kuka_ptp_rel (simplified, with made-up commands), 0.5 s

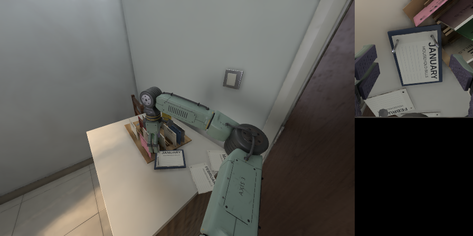R joints 27 103 -74 101 104 -100 -20, 670 213 144, 3 3 -100, 99 13 4, 95. Torso joints 617. Base. Camera 244 18 551, 85 17 -50, 20 -98 0

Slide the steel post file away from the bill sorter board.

PTP_REL {A1 1.16, A2 -4.64, A3 -4.39, A4 3.45, A5 -5.15, A6 4.76, A7 0.96}
SET_torso({t1 2.3})
